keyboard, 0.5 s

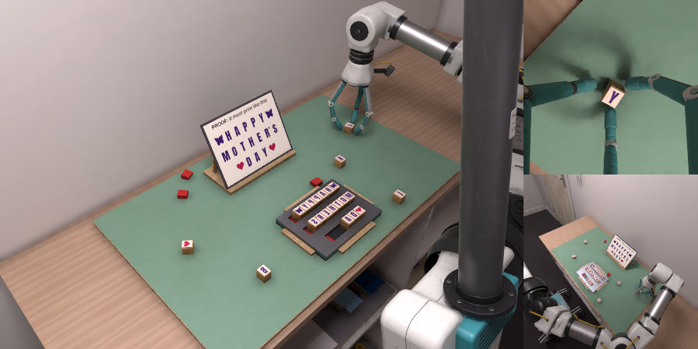R 247 746 1056, -1 100 0, -46 0 -89, 39, tips 0 -26 199, 22 13 199, -22 13 200. Base. Camera 780, 0 66 75, 100 0 0

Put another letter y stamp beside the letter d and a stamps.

> x19 thumb 0 8 -1 index -11 -6 -3 middle 11 -6 -3
